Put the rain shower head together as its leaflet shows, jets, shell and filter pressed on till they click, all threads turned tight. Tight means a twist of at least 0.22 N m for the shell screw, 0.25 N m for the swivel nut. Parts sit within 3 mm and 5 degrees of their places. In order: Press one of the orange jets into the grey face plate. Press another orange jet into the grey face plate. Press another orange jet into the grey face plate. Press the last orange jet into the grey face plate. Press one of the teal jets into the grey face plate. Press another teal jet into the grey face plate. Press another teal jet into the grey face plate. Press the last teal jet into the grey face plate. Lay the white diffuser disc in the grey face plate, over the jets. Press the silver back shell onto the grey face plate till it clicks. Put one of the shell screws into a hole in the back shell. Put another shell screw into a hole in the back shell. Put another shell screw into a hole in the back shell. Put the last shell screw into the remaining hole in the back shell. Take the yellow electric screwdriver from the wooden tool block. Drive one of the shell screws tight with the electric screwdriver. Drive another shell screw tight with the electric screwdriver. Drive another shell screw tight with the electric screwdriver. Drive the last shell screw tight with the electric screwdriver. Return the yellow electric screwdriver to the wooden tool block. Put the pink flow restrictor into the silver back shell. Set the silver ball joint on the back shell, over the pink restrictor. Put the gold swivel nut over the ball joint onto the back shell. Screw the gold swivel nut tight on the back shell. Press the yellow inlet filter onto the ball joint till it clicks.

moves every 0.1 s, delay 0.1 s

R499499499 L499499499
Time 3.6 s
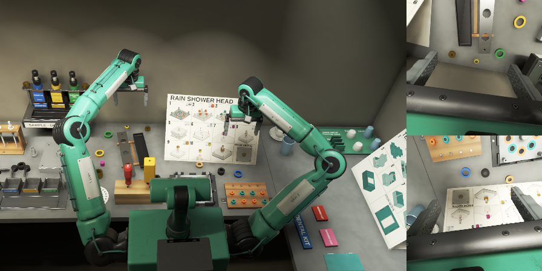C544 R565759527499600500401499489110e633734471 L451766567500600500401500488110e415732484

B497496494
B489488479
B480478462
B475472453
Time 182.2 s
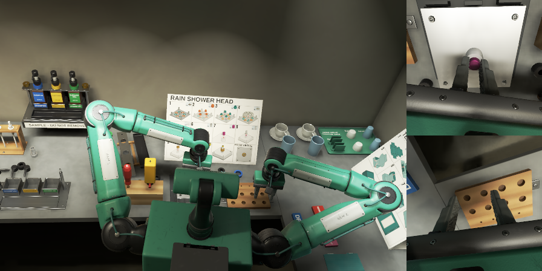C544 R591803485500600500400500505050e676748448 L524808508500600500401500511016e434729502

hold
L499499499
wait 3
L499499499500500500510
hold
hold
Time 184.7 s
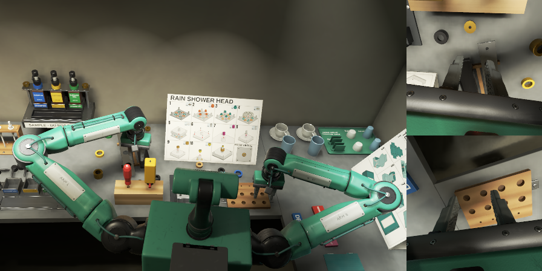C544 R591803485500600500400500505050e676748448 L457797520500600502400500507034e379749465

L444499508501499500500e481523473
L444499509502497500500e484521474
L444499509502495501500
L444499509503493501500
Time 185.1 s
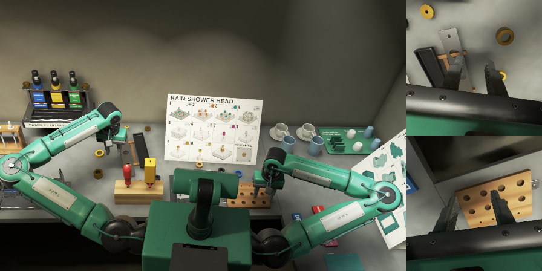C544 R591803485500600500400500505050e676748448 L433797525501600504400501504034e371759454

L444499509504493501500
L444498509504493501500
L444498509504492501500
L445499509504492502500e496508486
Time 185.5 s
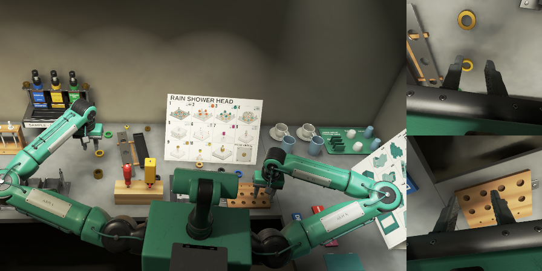C544 R591803485500600500400500505050e676748448 L409797530500600508400501494034e367767445

L445499510504492502500
L444497510505492502500
L444498509505492501500
L444498510504492501500
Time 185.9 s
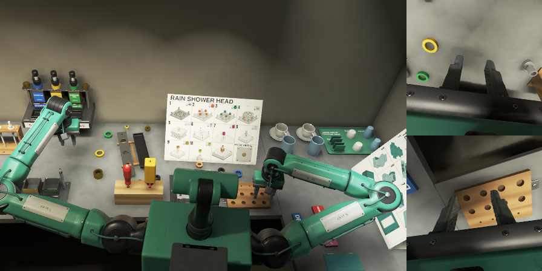C544 R591803485500600500400500505050e676748448 L385797535498599514402501482034e365771441

L444498510504492502500
L444498510504493503500
L445499509504493502500
L452512508504492502500e501497502
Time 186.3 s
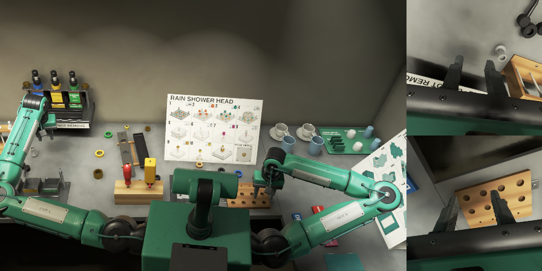C544 R591803485500600500400500505050e676748448 L361797540495598519404500472034e365772441

L461527508504492503500
L476534505504493503500
L491534502503494502500
L500521501
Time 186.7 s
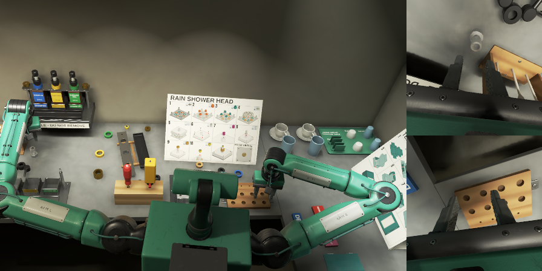C544 R591803485500600500400500505050e676748448 L347809543491597522408500462034e365774439

L501506500501499501500
hold
hold
hold
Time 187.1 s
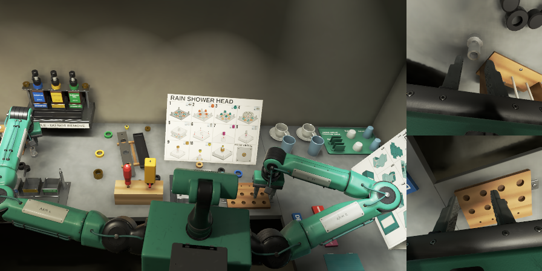C544 R591803485500600500400500505050e676748448 L347813543490597523408500460034e365775439

hold
L502498499
L503498499
hold
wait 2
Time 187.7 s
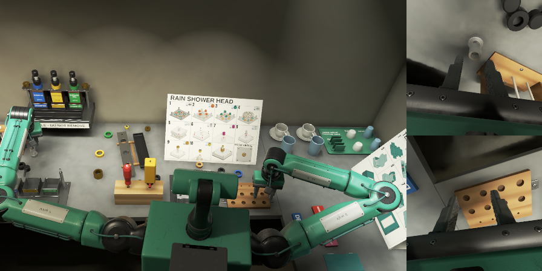C544 R591803485500600500400500505050e676748448 L347813543490597523408500460034e365775439

L501512500
L501524500
L500521499
L500507499
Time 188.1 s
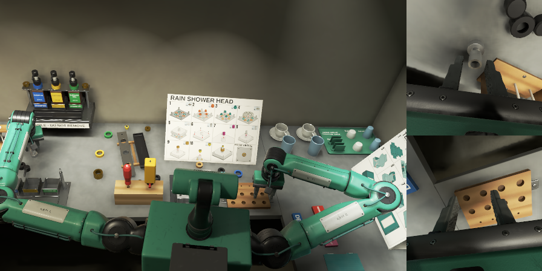C544 R591803485500600500400500505050e676748448 L347820543490597523408500460034e364777438

hold
hold
L501498499501500500466
L501499499
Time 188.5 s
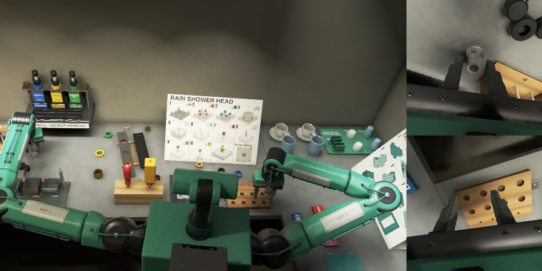C544 R591803485500600500400500505050e676748448 L347820543490597524408500460026e364777438

L501499499500500500500
hold
L502489499
L503471499500501500500
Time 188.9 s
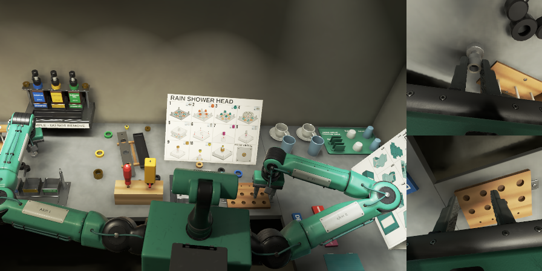C544 R591803485500600500400500505050e676748448 L347819543490597524408500460020e364777438

L506454499500503500500
L512446498500504500500
L519447496500504500500
L528451495500504500500e502486504
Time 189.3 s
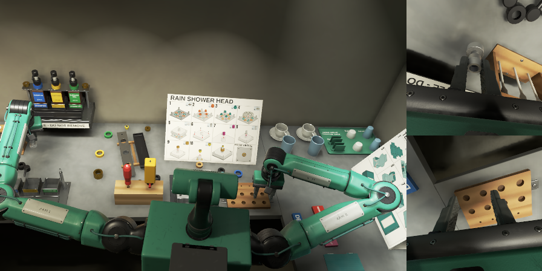C544 R591803485500600500400500505050e676748448 L352799542491597524406500465020e365773440

L537457494500504500500e502487503
L544465492500504500500e501491502
L550475491500504500500e501494501
L553483491500504500500
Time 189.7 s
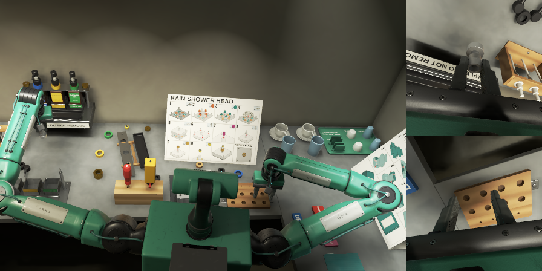C544 R591803485500600500400500505050e676747449 L369784539492596525405500470020e365769441

L555489491500504500500
L556494491500504499500
L557498490499504499500
L557499490499505499500
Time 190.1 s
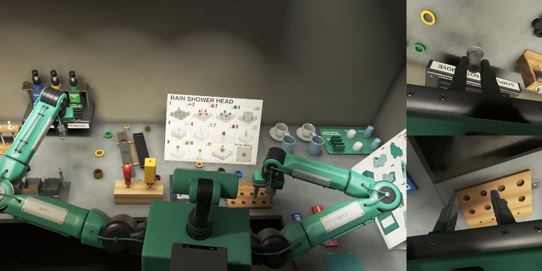C544 R591803485500600500400500505050e676747448 L392781534493596525403500476020e366768442

L557500490500505500500e504488509
L557500491500504500500e504485509
L558499490500504499500e506483513
L557500490500504499500e507482515
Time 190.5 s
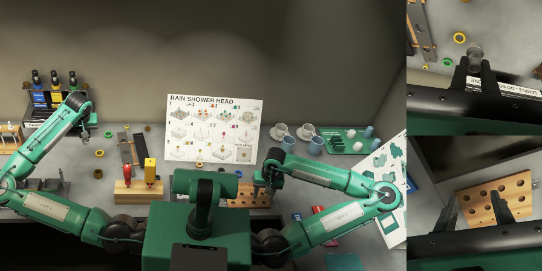C544 R591803485500600500400500505050e676748448 L416781529494596526402499482020e368762446

L557500491500504499500
L557500491500504499500
L557500491500504499500
L557500490500505499500e517473524
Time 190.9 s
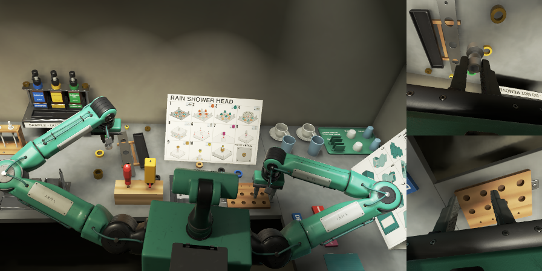C544 R591803485500600500400500505050e676748448 L440781525496596526401499487020e373753454

L558499490500505499500
L557499490500504499500
L557500491499504499500
L557500491499504499500e530470530
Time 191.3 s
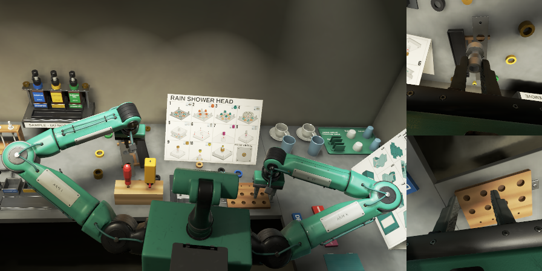C544 R591803485500600500400500505050e676747448 L464781520498597526400499494020e383741465

L557500491500504499500e534469528
L557499490500505500500
L556500490500505500500
L557501490500504499500
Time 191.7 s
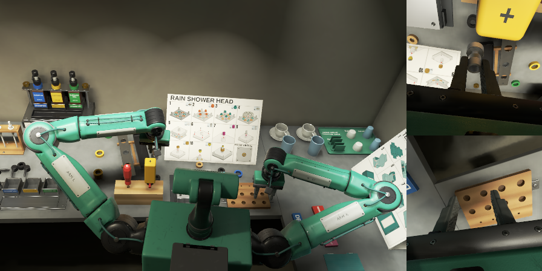C544 R591803485500600500400500505050e676747448 L488781515499597526400499500020e399729477

L556504491500504499500e544479527
L556506491500504499500e547480525
L554511491500504499500e548485525
L552518491500504499500e548491526
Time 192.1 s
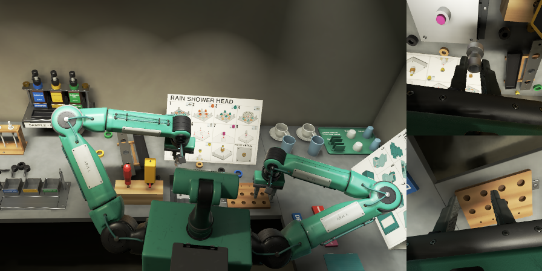C544 R591803485500600500400500505050e676748448 L511784511500597526400499506020e419720487

L542524493500504499500e540498523
L527527495500504499500e528504519
L513522497
L503511498
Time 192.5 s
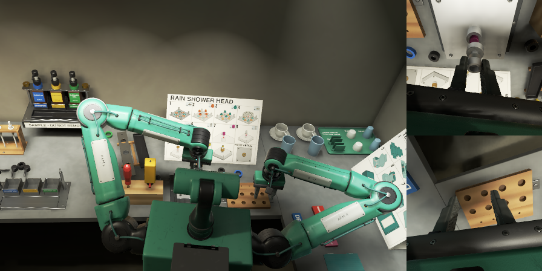C544 R591803485500600500400500505050e676747448 L524795508502597526401499511020e433720494

hold
L499499499
hold
hold
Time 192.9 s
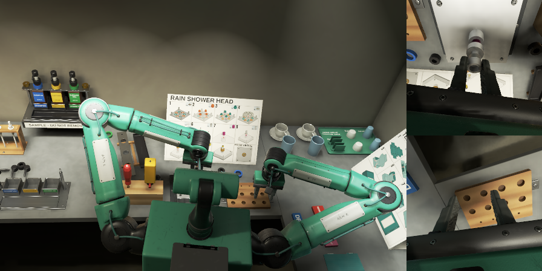C544 R591803485500600500400500505050e676748448 L524796508502597526401500511020e433720495

hold
L498500499
L497500499
hold
hold
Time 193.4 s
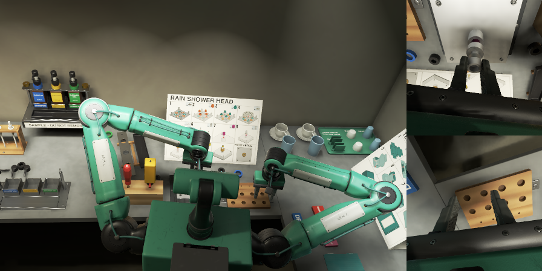C544 R591803485500600500400500505050e676748448 L524796508502597525401500511020e433721495

hold
L499503498
L500506498
L500507500
L500506502
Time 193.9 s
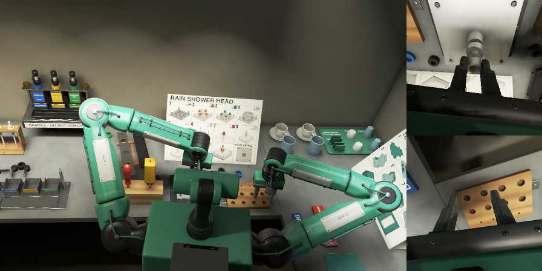C544 R591803485500600500400500505050e676748448 L524798508502597525401500511020e433721496

L499506500
L499506498
L499504498
hold
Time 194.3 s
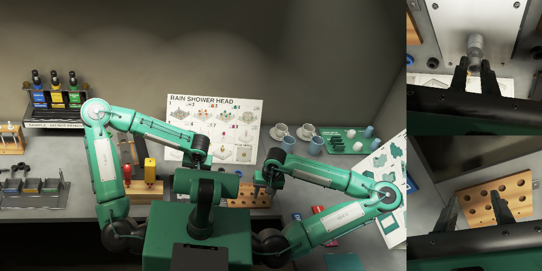C544 R591803485500600500400500505050e676748448 L524801508502597526401500511020e434722497

hold
L499500499500500500512
hold
hold
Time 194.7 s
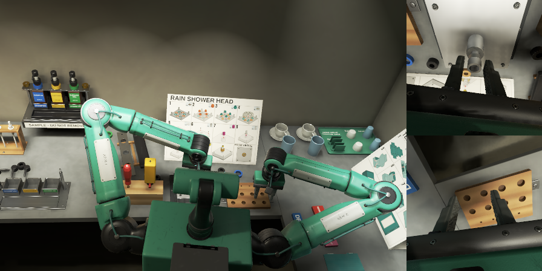C544 R591803485500600500400500505050e676748448 L524801508502597526401500511032e434722497

hold
L498490499
L496472500
L486460500499499500500e481492484
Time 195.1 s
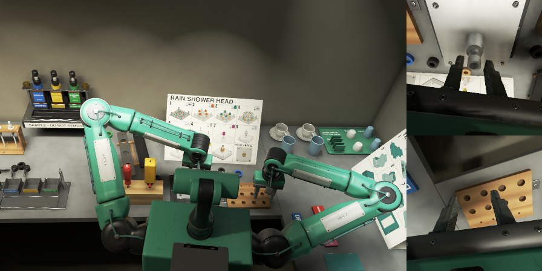C544 R591803485500600500400500505050e676748448 L524796509502597525401500511032e432721495

L471460501498498500500e468496479
L457468502497498500522e458504477
L448477503496498500500e452512477
L444486503496498500500e452517477
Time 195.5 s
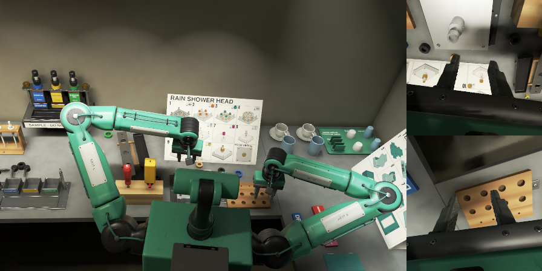C544 R591803485500600500400500505050e676748448 L508782510502598522400500508054e415722486

L443492503497498500500e454520475
L443496503497498501500
L444498503497497501500
L443499504497497501500
